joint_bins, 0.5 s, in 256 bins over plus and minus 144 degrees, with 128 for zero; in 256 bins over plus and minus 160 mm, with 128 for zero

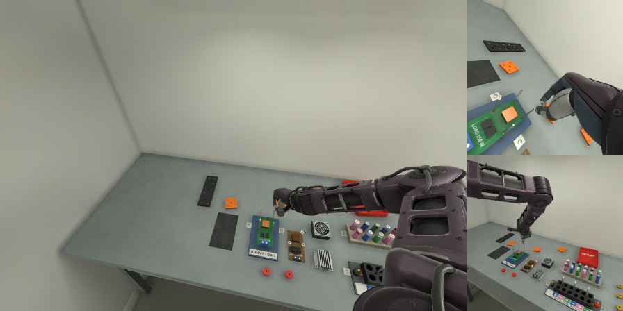R joints 67 71 -114 96 6 -25 102, 459 -358 123, 8 9 -99, 98 -16 7, 1, tips 13 29 104, 13 49 105, 5 37 56, -8 36 49, -18 35 44. Torso joints 879. Base. Camera 128 -38 758, 69 -30 -66, -41 -91 0

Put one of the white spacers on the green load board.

127 128 129 127 127 128 129 2 128 128 128 128 128 128 128 128 128 128 128 128 128 128 128 128 128 128 128
